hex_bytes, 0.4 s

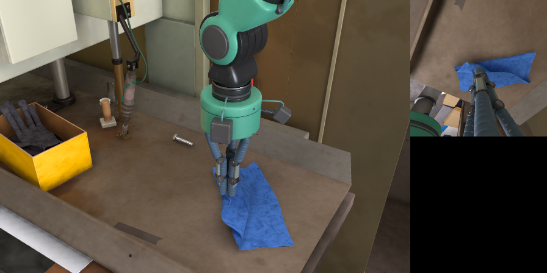R 43 514 625, 0 100 0, -69 0 72, 4. Camera 610, 0 54 84, 100 0 0

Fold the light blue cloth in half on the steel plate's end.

7325318B5800800800FFF
